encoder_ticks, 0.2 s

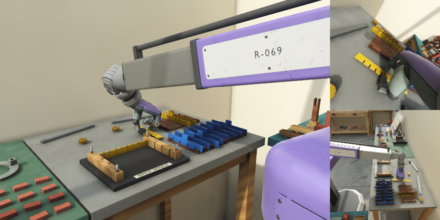R joints -11 78 243 -37 -86 103, 766 24 -3, -1 0 -100, 5 -100 0, 0, tips 18 33 105, 19 61 105, 7 32 73, -8 29 66, -17 31 58. Torso joints 697. Base. Camera -56 436 337, 83 -49 -27, -51 -86 -1
1924,2941,243,1631,1072,3222,0,18,33,105,19,61,105,7,32,73,-8,29,66,-17,31,58,697,0,0,2048

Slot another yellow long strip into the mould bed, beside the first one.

1925,2950,241,1631,1064,3216,0,18,36,102,20,55,102,7,32,73,-8,29,65,-16,31,59,697,0,0,2048
